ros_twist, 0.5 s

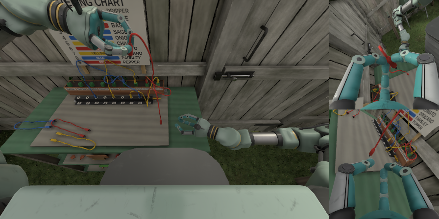R 403 -85 134, 53 80 -26, 84 -54 7, 17, tips 0 -34 146, 8 4 147, -7 3 146. L 432 86 494, -3 -94 -35, -100 4 -4, 8, tips 0 25 131, 5 1 132, -5 1 132. Base. Head 0 53. Camera 99 -1 632, 60 0 -80, 0 -100 0

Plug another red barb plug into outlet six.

right_twist: {linear: {x: 0.015, y: 0.075, z: -0.031}, angular: {x: 0.02, y: 0.05, z: -0.04}}
right_gripper: {position: 0.017}
right_thumb: {thumb_x: 0.000, thumb_y: 0.000, thumb_z: 0.000}
right_index: {index_x: 0.000, index_y: 0.000, index_z: 0.000}
right_middle: {middle_x: 0.000, middle_y: 0.000, middle_z: 0.000}
left_twist: {linear: {x: 0.001, y: 0.002, z: 0.000}, angular: {x: 0.00, y: 0.00, z: 0.00}}
left_gripper: {position: 0.017}
left_thumb: {thumb_x: 0.000, thumb_y: 0.000, thumb_z: 0.000}
left_index: {index_x: 0.000, index_y: 0.000, index_z: 0.000}
left_middle: {middle_x: 0.000, middle_y: 0.000, middle_z: 0.000}
cmd_vel: {linear: {x: 0.000, y: 0.000}, angular: {z: 0.000}}
head: {pan: 0.00, tilt: 0.00}
